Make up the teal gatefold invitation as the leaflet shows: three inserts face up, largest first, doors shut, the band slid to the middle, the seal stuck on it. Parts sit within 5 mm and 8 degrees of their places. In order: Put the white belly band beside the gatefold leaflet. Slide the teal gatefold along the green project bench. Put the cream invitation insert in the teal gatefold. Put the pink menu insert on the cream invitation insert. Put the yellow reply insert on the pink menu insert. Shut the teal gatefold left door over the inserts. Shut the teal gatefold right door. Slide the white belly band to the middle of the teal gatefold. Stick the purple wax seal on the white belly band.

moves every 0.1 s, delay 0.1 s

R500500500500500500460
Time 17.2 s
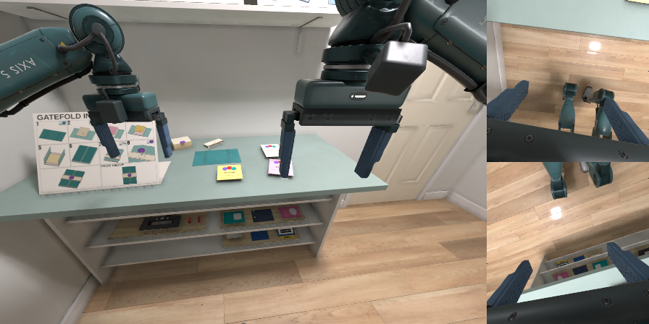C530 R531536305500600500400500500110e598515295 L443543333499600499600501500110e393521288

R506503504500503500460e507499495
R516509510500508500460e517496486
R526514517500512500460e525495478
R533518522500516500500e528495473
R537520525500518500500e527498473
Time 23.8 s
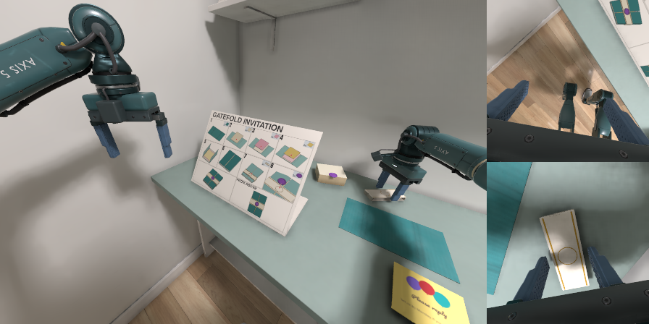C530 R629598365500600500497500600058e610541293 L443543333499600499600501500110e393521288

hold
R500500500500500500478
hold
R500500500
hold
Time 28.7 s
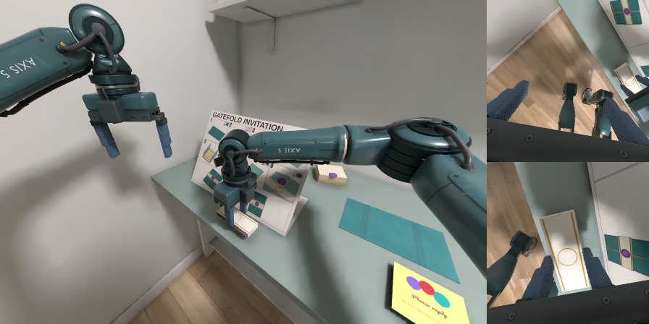C530 R496592331500600500564500577043e568528310 L443543333499600499600501500110e393521288

R500515500
R500511500500500500514
R500505500500500500511
hold
hold
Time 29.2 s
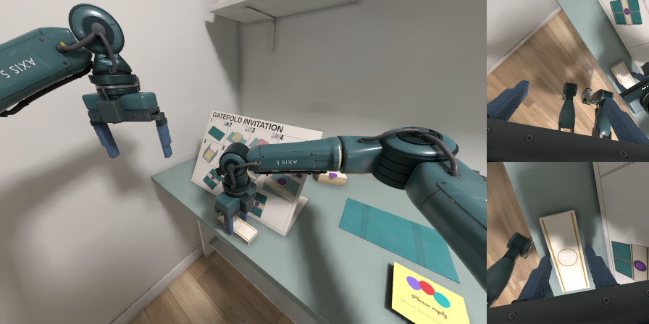C530 R496599331500600500564500577054e568531310 L443543333499600499600501500110e393521288

hold
R500500500
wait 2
R500487500500501500526
R500472500500502500500
R500458500500508500500
R500451500500513500500
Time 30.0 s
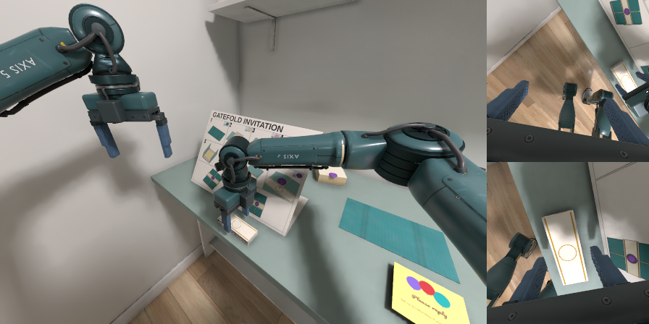C530 R496593331500600500565500576069e568528310 L443543333499600499600501500110e393521288

R501448500500516500500
R504448500500517500500
R513451500500517500500
R524457500499516500500
R537469500499516500500e529483486
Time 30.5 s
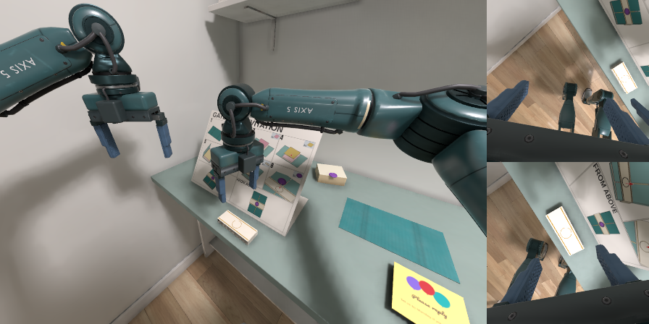C530 R498566331500600501584500554080e570515306 L443543333499600499600501500110e393521288

R547481500500516500500
R552491500500517499500
R554497500500517499500
R553500500499516500500
R553500500499516500500
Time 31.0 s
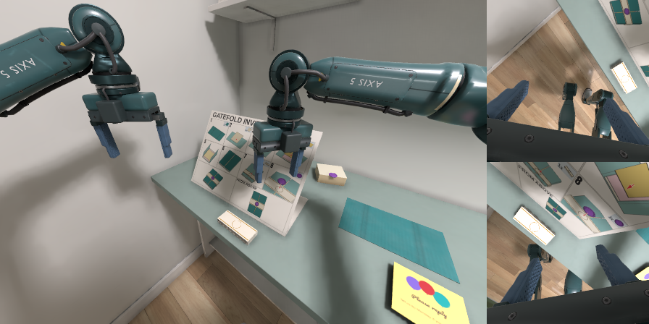C530 R523556331500600501597500526080e590511297 L443543333499600499600501500110e393521288

R553499500500516499500
R551499500500516499500e532504476
R543499500500513500500
R532500500500510500500
R517500500
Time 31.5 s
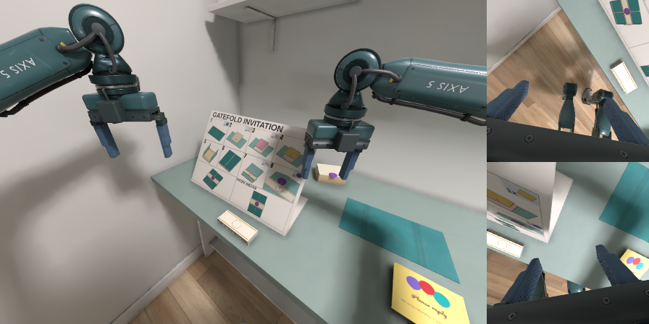C530 R550556331499600500600501497080e609514285 L443543333499600499600501500110e393521288

R506500500
hold
hold
hold
R499496500e499495501 L500496500e500496500
R499490500e499488500 L500490500e500489500
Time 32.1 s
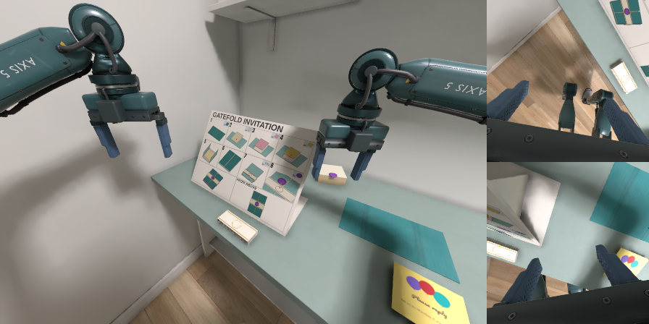C530 R554556331500600500600500493080e611515283 L443543333499600499600501500110e393521288

R500483500e499482500 L500483500e500483500
R500477500e499479500 L500477500e501479500
R500474500e499478501 L500475500e501478501
R500476500e499478501 L500476500e501478500
R500479500e500479500 L500478500e500479500
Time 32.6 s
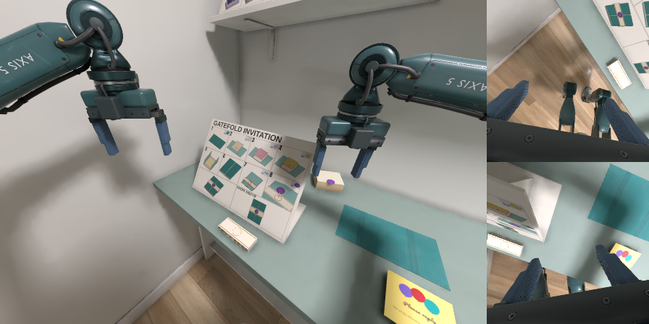C530 R554554331500600500600500493080e611516283 L442542333499600499600501500110e393521288

R500480500e500479500 L500480500e500479500
R500479500e500479500 L500479500e500479500
R500480500e500479500 L500479500e500479500
R500480500e500479500 L500479500e500479500
R500479500e500479500 L500480500e500479500
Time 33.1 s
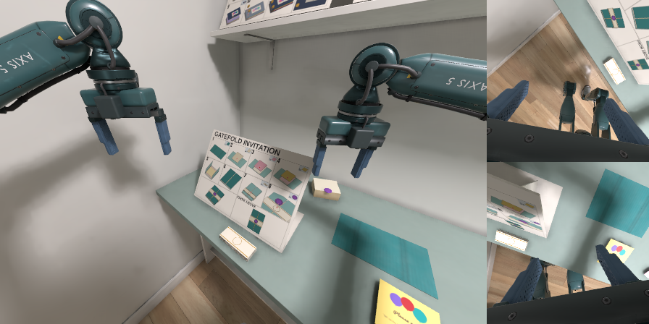C530 R554554331500600500600500493080e611516283 L442542333499600499600501500110e393521288

R500479500e500479500 L500480500e500479500
R500482500e500480501 L500482500e499480500
R500488500e501484501 L500488500e498484499
hold
hold
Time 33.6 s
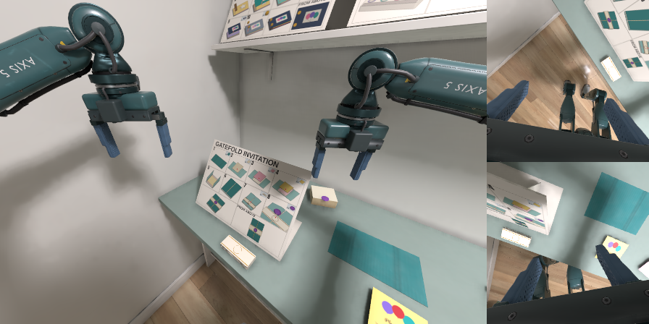C530 R554556331500600500600500493080e611516283 L443544333499600500600501500110e393521288

L500500500
hold
hold
B499499499
B495496496
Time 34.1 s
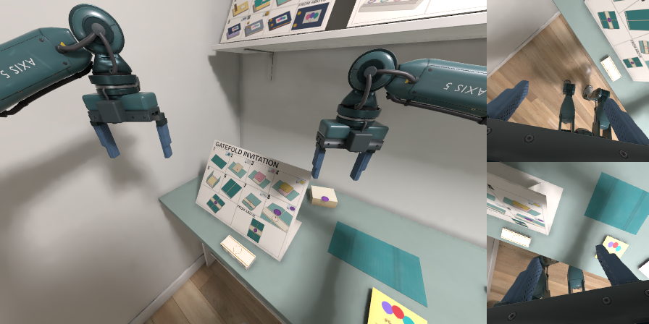C530 R554556331500600500600500493080e611515283 L443543333499600499600501500110e393521288

B489489491
B483481486
B477475481
B472471477
B469469475
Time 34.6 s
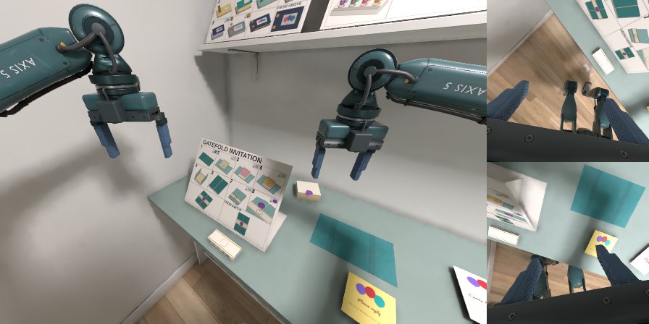C530 R554556331500600500600500493080e609515286 L443543332499600499600501500110e390521288

B469468475
B470469476
B473472478
B478477482
B484484487
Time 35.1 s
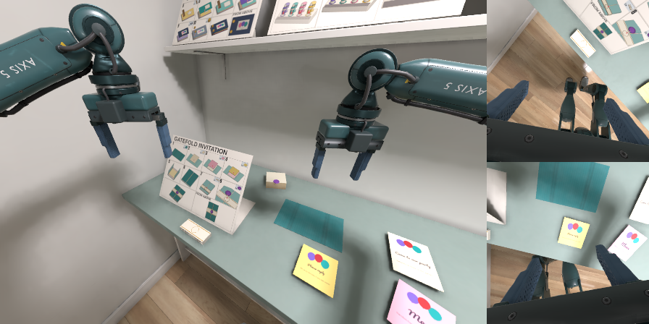C530 R554556331500600500600500493080e609515286 L442543333499600499600501500110e391521289

B491491493
hold
hold
hold
hold
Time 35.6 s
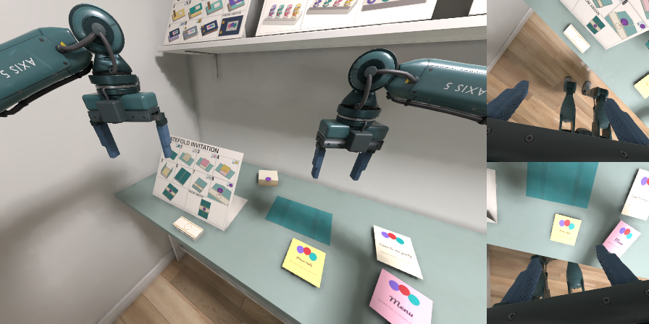C530 R554556331500600500600500493080e612515283 L443543332499600499600501500110e393521288

hold
hold
hold
R501510506500502500500
R501522514500504500500
R502533521500506500500
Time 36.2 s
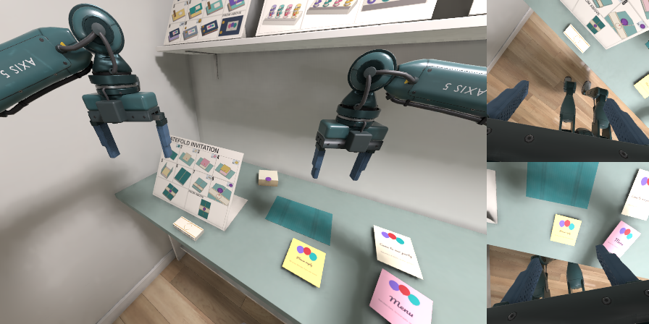C530 R554557332500600501600500492080e611516284 L443543333499600499600501500110e393521288

R502539525500507500500
R502542526500508500500
R502543526500508500500
R502543527500508500500
R503543527501508500500
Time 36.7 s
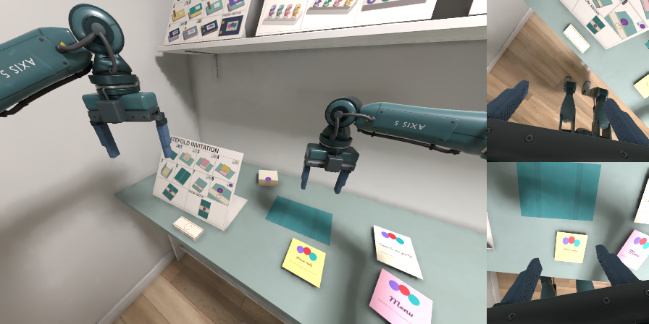C530 R555578345500600500598500479080e608524291 L443543333499600499600501500110e393521288

R502543527501508500500e487514514
R502542527501508500500e485516515
R502542527501508500500e485520514
R502544526500509500500e481523516
R502544524500508500500
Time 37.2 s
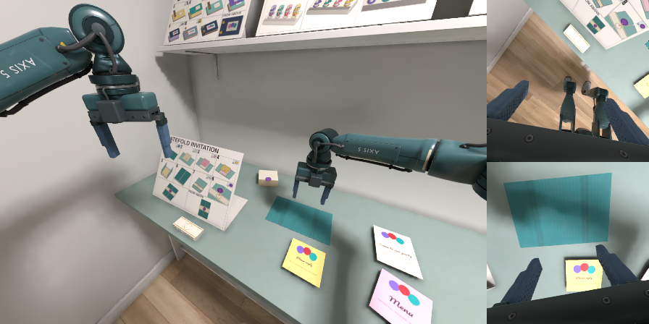C530 R556601359500600500594500465080e600534299 L443543333499600499600501500110e393521288

R502542522501508500500
R501536516501506500500
R500528509501505500500
R500515504
hold
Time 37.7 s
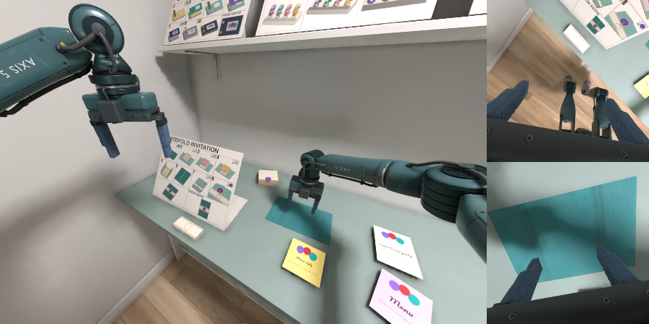C530 R557622368500600500588500453080e591545305 L443543333499600499600501500110e393521288

hold
hold
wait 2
R500500501
hold
R499500500
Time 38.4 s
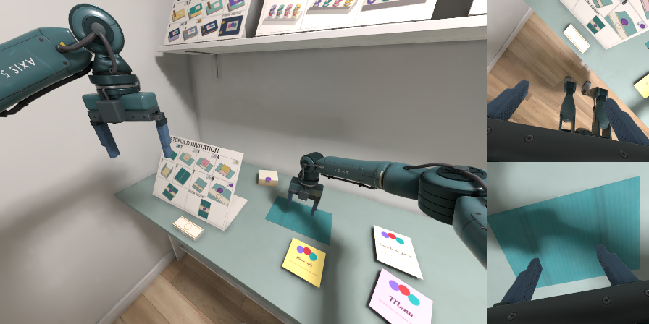C530 R557623369500600500588500453080e591546305 L443543333499600499600501500110e393521288

hold
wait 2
R498509494
R497517489499500500500
R498521489
R498519492
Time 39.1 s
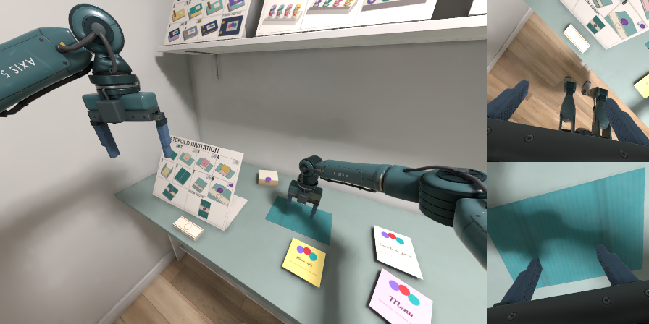C530 R556626367500600500588500453080e592547304 L443543333499600499600501500110e393521288

R499516495
R500511499
R500506500
R500503500
hold
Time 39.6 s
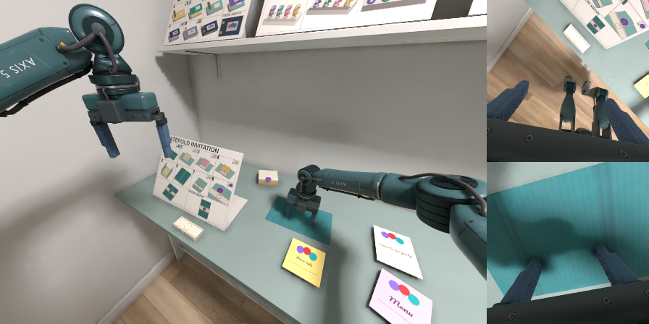C530 R556633365500600500588499453080e591550304 L443543333499600499600501500110e393521288

hold
R491503502500500501500
R483503504500501501500
R474503505
R471503505500501501500
R470503506500502501500
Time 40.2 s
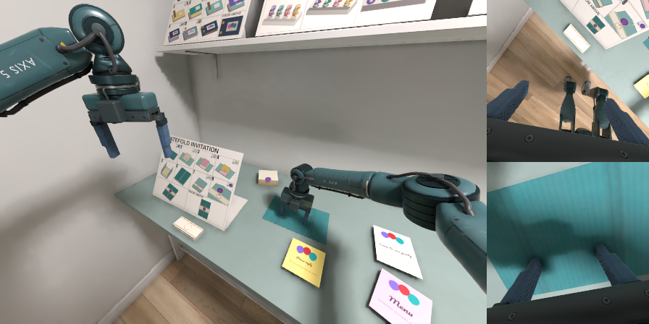C530 R548633366500600500588499452080e587551306 L443543333499600499600501500110e393521288

R471503506
R472503506500501501500
R472503506500501501500
R474503506500502501500
R477503505
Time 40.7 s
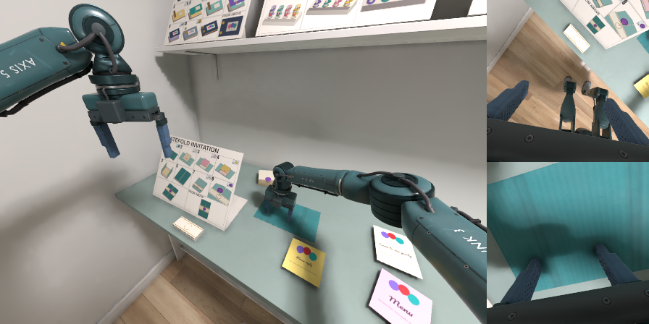C530 R534633370501600500586499449080e574553310 L443543333499600499600501500110e393521288

R486503503
hold
hold
hold
R501494500
R506486498
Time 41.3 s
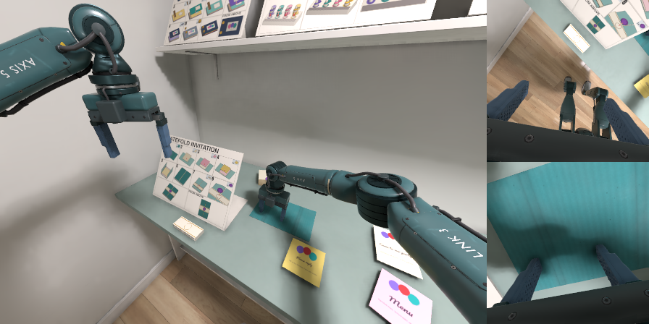C530 R529633371500600500586500449080e568554311 L443543333499600499600501500110e393521288

R520486495
R533493491501500502500
R540498489
R542499488501500502500e541490486
R541500488501500502500
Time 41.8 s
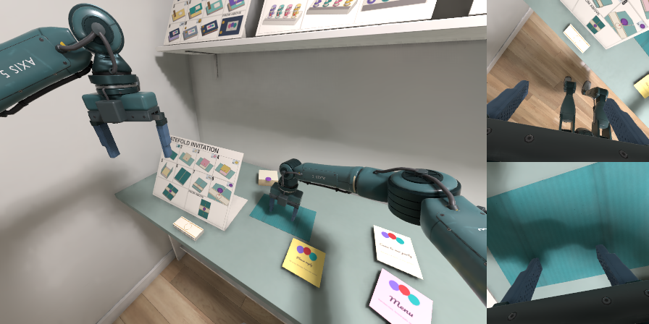C530 R541628367498600501586502449080e583550308 L443543333499600499600501500110e393521288

R539500489501500502500
R533504490
R524507493
R513510496500500500500
R505511499
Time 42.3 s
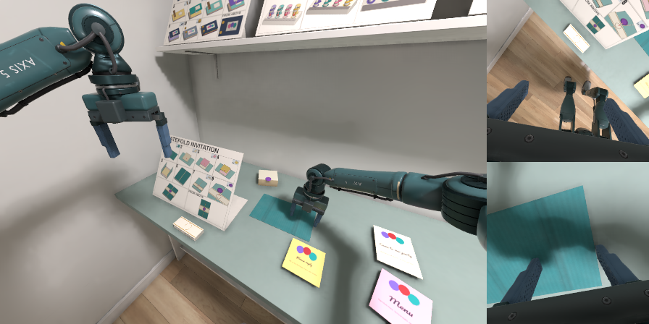C530 R560630361496600502586505449080e599548300 L443543333499600499600501500110e393521288

R500507500
hold
hold
R495501503
R490501505
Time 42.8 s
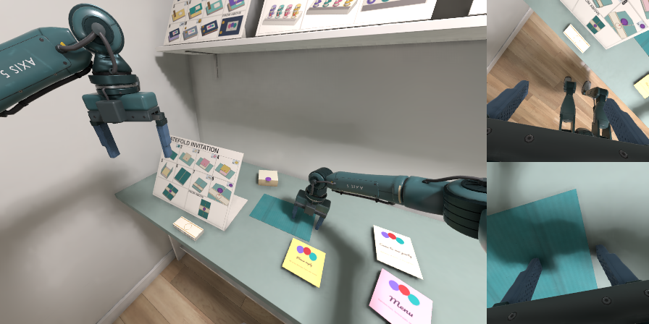C530 R561633361496600502586505449080e599549300 L443543333499600499600501500110e393521288

R487501507
R487501507
R487501507
R487501507
R488501507
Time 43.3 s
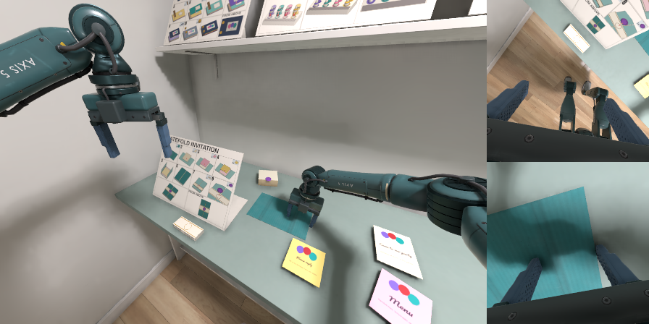C530 R556633364496600502586504448080e594550303 L443543333499600499600501500110e393521288

R489501507
hold
R497501502
hold
hold
R500487502501500500500
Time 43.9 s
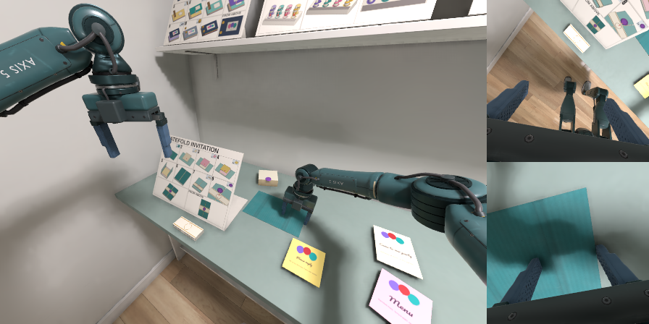C530 R552633367496600502586504448080e590551305 L443543333499600499600501500110e393521288

R499473506503500499500
R499466521508500495500
R498469537512500490500
R496480550514501488500
R496491554514501488500
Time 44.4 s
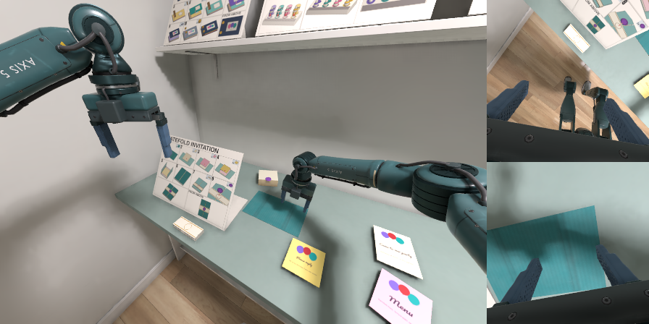C530 R551620375504599513586503449080e587544307 L443543333499600499600501500110e393521288

R496498548513500490500
R497500537510500492500
R499501521506500496500
hold
hold
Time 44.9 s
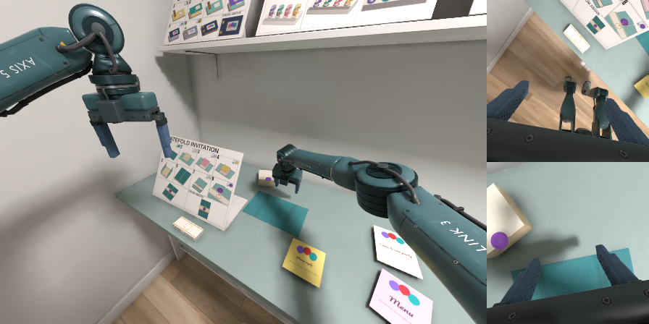C530 R549618397519593531586500449080e566549311 L443543333499600499600501500110e393521288

hold
R500509500
R501518500500501499500
R501525500
R501526500
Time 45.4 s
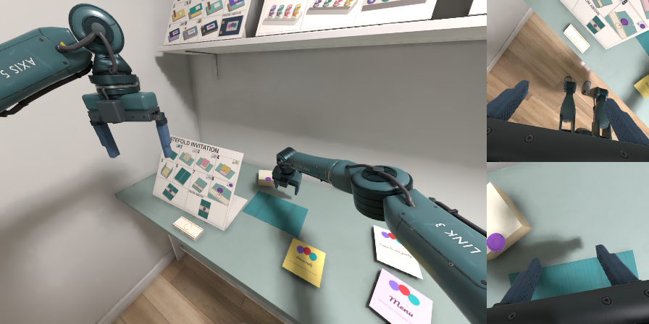C530 R549621397519593532586500448080e565551312 L443543333499600499600501500110e393521288

R501522500
R500515500
R500511500
R499509500
R500505500
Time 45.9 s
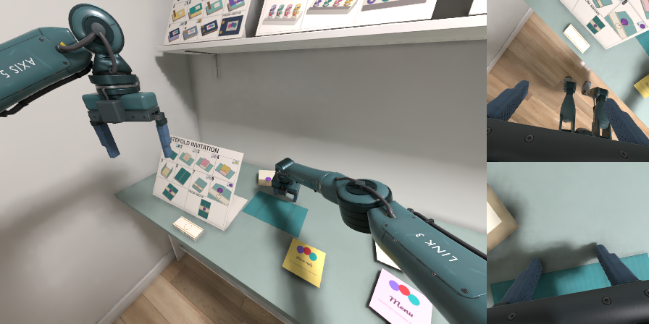C530 R550632397519593531586500448080e560558311 L443543333499600499600501500110e393521288

R500504500
hold
hold
R498503497
R495503493
R491502487
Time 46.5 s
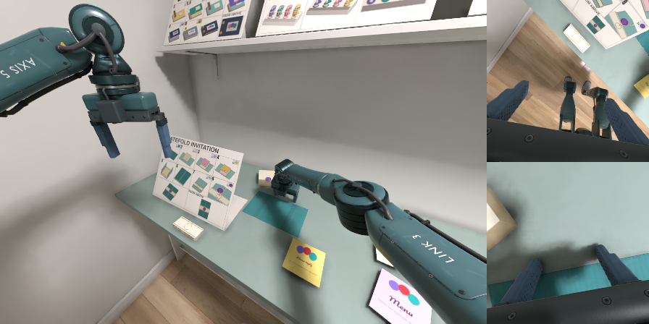C530 R549632397520593532586499448080e560558311 L443543333499600499600501500110e393521288

R487502481
R485502476
R484502473
R483502471e514484499
R483502471
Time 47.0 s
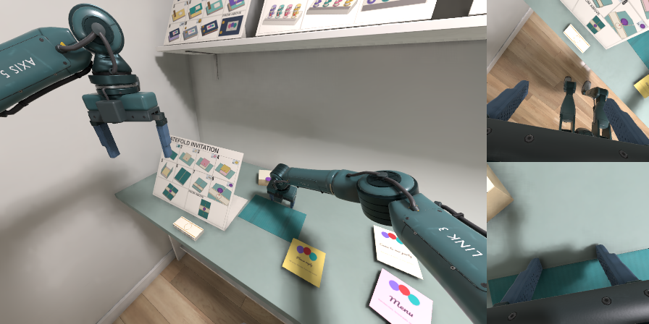C530 R543632387520592532586499448080e570552311 L443543333499600499600501500110e393521288

R482503471
R482503471
R482503471
R481503469
R482503470
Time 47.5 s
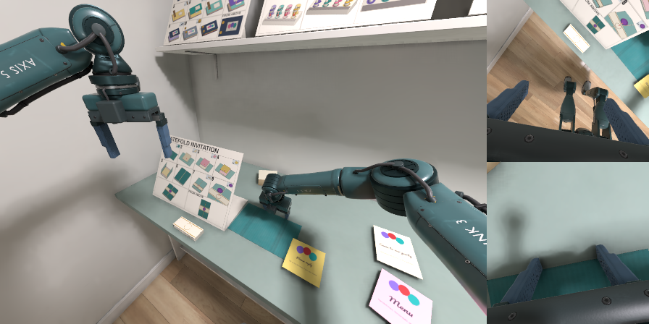C530 R534632372520592533586499449080e573546311 L443543333499600499600501500110e393521288

R481503469
R481503470
R481503470
R482503470
R481503470
